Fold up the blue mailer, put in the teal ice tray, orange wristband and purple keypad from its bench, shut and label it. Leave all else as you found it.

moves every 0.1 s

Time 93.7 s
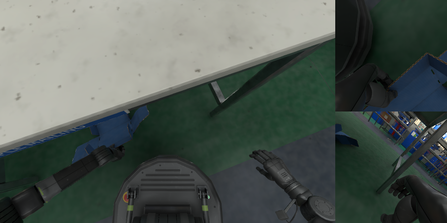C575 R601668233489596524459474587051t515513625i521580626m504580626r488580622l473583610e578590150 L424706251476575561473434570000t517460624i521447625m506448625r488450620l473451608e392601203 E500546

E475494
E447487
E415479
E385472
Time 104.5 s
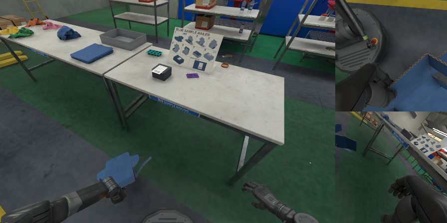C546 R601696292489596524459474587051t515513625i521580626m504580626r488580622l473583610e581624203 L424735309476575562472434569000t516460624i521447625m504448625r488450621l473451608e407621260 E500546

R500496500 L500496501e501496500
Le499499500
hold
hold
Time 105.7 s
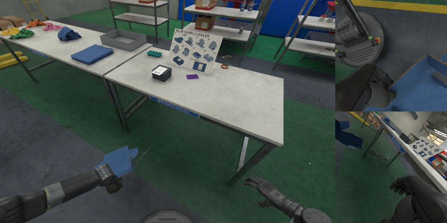C546 R601683294489597523456474586078t515500625i521593626m504593626r487594622l473593608e586621199 L423710317476573564474432568000t515460624i521448625m504449625r488451621l473451608e392610261 E500546

R500477504500498500500l499502499 L498457515
R501477504500498500500 L498456515502500501500
R501477503 L498457515
R501477503500499500500 L499457515501501501500
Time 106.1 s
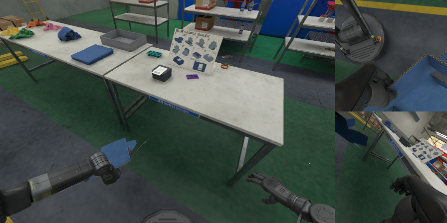C546 R601674295488597523454474585078t514500625i521593626m504593626r487594622l473591608e589618197 L422691323475572565474430567000t515460624i521448625m504449625r488451621l473451608e385602262 E500546

R500478504500498500500 L499457515501501501500
R499478504 L499457516502500501500
R498478504500498500500 L498457515502500501500
R497478505 L498457515502500501500
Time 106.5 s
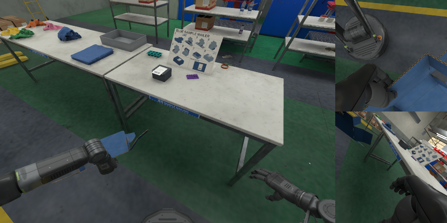C546 R601665296488597523452474584078t514500625i521593626m504593626r487594622l473591608e593616196 L422673329475570567476429566000t515460624i521448625m504449625r488451621l473451608e381596264 E500546

R496478507499498500500t501496500i500505500m500504500r500504500l499507497 L500456514502501501500
R494479507t501491499i500509500m500510500r500510500l499509496 L501457513503501501500
R493480508500498500500t500489498i499508499m500512499r500512500l500508496 L502457513503501501500
R491481508i500507498l500507497 L503457512504500502500
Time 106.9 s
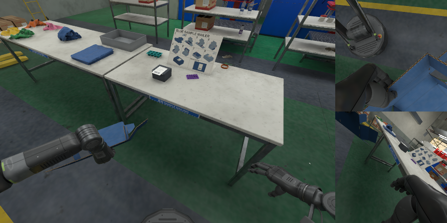C546 R599657298488597521450475583091t515494624i521601626m504600626r487601622l473596606e596614197 L422657334475568569477427564000t515460624i521448625m504449625r488451621l473451608e379589266 E500546

R490481509500498500500t500496499m500504500l499507497 L504456512504501502500
R489483510i500503499 L505457511504501501500
R488483511500498500500l499504498 L504456512505501501500
R486484511 L504456511505501502500
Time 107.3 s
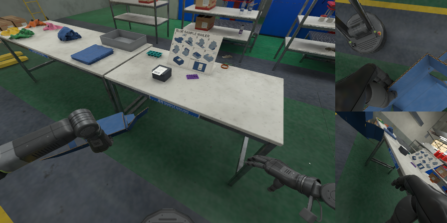C546 R594649302487597521448475581096t515488623i521606624m504607625r487607622l472604603e599614199 L424636339475563573479423560000t515460624i521448625m504449625r488451621l473451608e378584270 E500546

R486485510500498500500 L504456511504501502500
R486485511 L505457511504501502500
R487485511500498500500 L505457511505501502500
R486485510e504503513 L505457511505501501500
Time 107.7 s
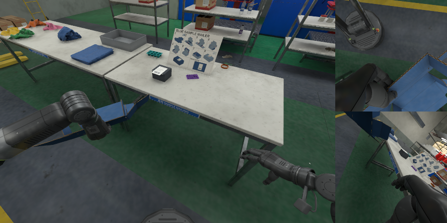C546 R588643306487597521446475580096t515488623i521606624m504607625r487607622l472604602e602614203 L426620343475559577482419556000t515460624i521448625m504449625r488451621l473451608e379580275 E500546

R486485510499498500500e504503514 L505457511504501501500
R486485510e506503514 L505457511504502502500
R487484511500498500500e507501515 L507457512505502502500
R487485511e507501515 L513461512504503501500
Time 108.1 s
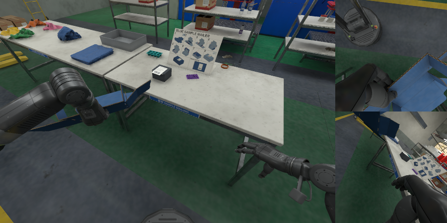C546 R582636310486597520444476579096t515488623i521606624m504607625r487607622l472604602e604615209 L428600348476553581485415551000t515460624i521448625m504449625r488451621l473451608e381575281 E500546

R487486510500499501500e506501515 L521465512504504501500e512481522
R492492506 L528475511503506501500e513477523
R497496502500499500500 L532482511502507501500e516481523
L535489509502508500500e520491522
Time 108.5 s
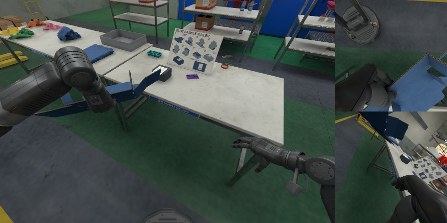C546 R578633313486597519443476578096t515488623i521606624m504607625r487607622l472604602e606615213 L439588353482550585490413549000t515460624i521448625m504449625r488451621l473451608e387567290 E500546

R500499500 L536492509502508500500t502465480m501507497e521492521
L536493509501508500500e520487520
L536493509501508500500e521488519
L537493509501508500500
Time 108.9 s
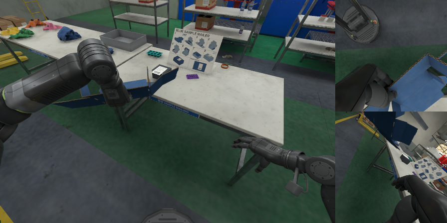C546 R578632313486597519442476578096t515488623i521606624m504607625r487607622l472604602e606615213 L455585357492549587496413549000t515460624i521448625m504448625r488451621l473451608e396563299 E500546

L537493509502508500500
L536493508502508500500
L536493508501509500500
L536492509501509500500
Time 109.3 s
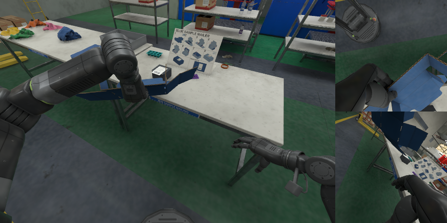C546 R578633313486597519442476578096t515488623i521606624m504607625r487607622l472604602e606615213 L471583360502548588502412548000t515460624i521447625m504448625r488451621l473451608e407561306 E500546

L534493508501508500500
L521496505
hold
hold
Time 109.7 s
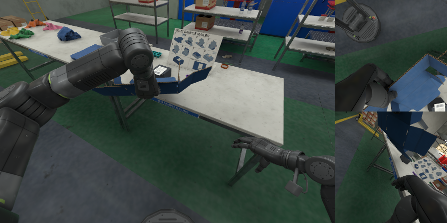C546 R578633313486597519442476578096t515488623i521606624m504607625r487607622l472604602e605615213 L481581363508548588506412547000t515460624i521448625m504448625r488451621l473451608e414560310 E500546

hold
hold
hold
R499499499 L499499500
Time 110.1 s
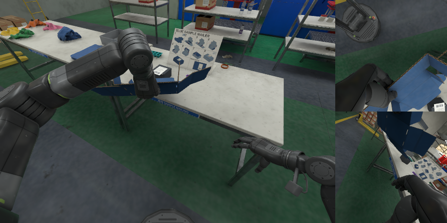C546 R578633313486597519442476578096t515488623i521606624m504607625r487607622l472604602e606615213 L481581363508547588505412547000t515460624i521447625m504448625r488451621l473451608e414560310 E500546

hold
hold
L498499499
hold
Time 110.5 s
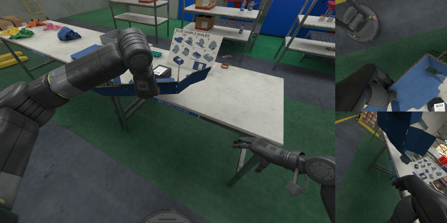C546 R578633313486597519442476578096t515488623i521606624m504607625r487607622l472604602e606615213 L481581363508547588505412547000t515460624i521447625m504448625r488451621l473451608e414560310 E500546

hold
hold
hold
hold
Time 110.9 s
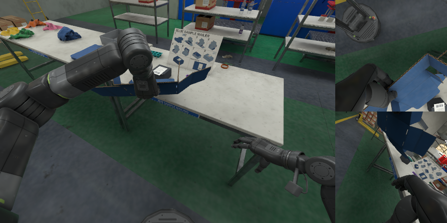C546 R578633313486597519442476578096t515488623i521606624m504607625r487607622l472604602e606615213 L481581363508547588505412547000t515460624i521447625m504448625r488451621l473451608e413560310 E500546

hold
hold
hold
hold
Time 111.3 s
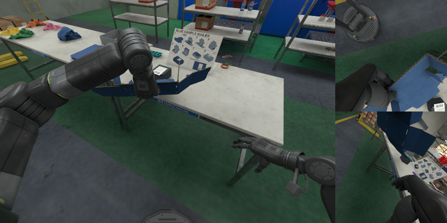C546 R578633313486597519442476578096t515488623i521606624m504607625r487607622l472604602e606615213 L481581363508547588505412547000t515460624i521447625m504448625r488451621l473451608e413560310 E500546

hold
hold
hold
hold
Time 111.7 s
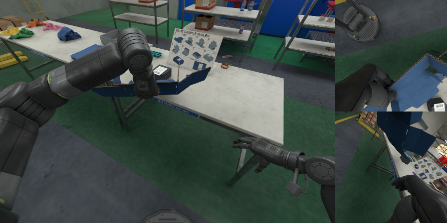C546 R578633313486597519442476578096t515488623i521606624m504607625r487607622l472604602e606615213 L481581363508547588505412547000t515460624i521447625m504448625r488451621l473451608e413560310 E500546

hold
hold
hold
hold
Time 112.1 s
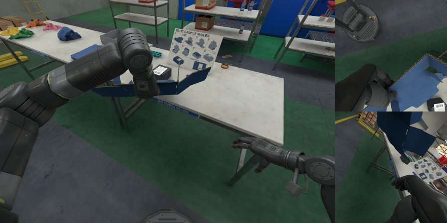C546 R578633313486597519442476578096t515488623i521606624m504607625r487607622l472604602e606615213 L481581363508547588505412547000t515460624i521447625m504448625r488451621l473451608e413560310 E500546

hold
hold
Lt503465481i498523488m500508496r500504498 B498499495
B493497483
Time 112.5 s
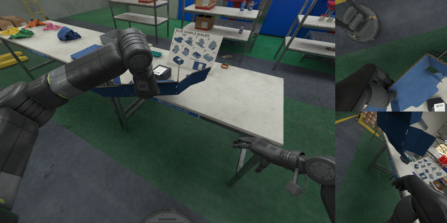C546 R578633312486597519442476578096t515488623i521606624m504607625r487607622l472604602e606615213 L481581363508548588505412547000t515460624i521448625m504448625r488451621l473451608e414560309 E500546

R499498499 B485494466
Li498522488m501506496 B477491450
B472489439
B468488432
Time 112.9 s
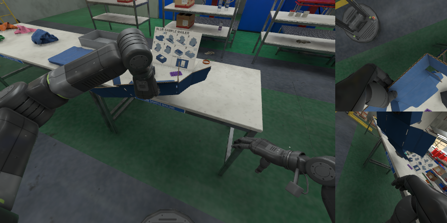C547 R578632312486597519442476578096t515488623i521606624m504607625r487607622l472604602e606615212 L481581362508548588505412547000t516460624i521447625m503449624r488451621l473451608e414560309 E500546

L500498499 B468488431
B469488433
B474490441
B479492454
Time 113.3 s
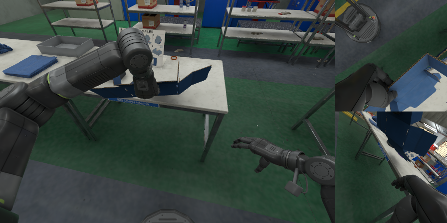C546 R578632313486597520442476578096t515488623i521606624m504607625r487607622l472604602e605615214 L480581363508547588505412547000t516460624i520447625m503449624r488451621l473451608e413560311 E500546

Li498523488m501506498 B486495468
B494498486
B503500496
B513502499
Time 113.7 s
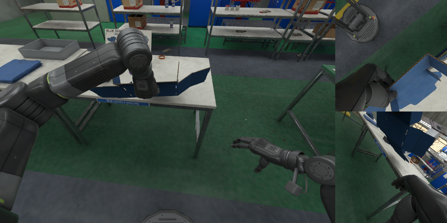C546 R578632313486597520442475578096t515488623i521606624m504607625r487607622l472604602e605616215 L480581364508547588505412547000t516460624i522448625m504448625r488451621l473451608e413560311 E500546

Lm501507496 B523504496
B532506493
B540507491
B547508490
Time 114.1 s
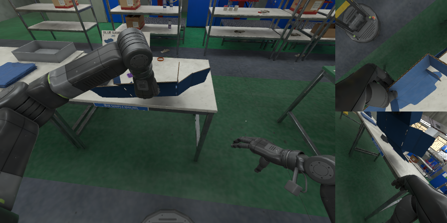C546 R578632313486597520442476578096t515488623i521606624m504607625r487607622l472604602e606615215 L480581364508547588505412547000t516460624i522448625m504449625r488451621l473451608e413560311 E500546

B554509489
B559510487
B562510486
B565511486
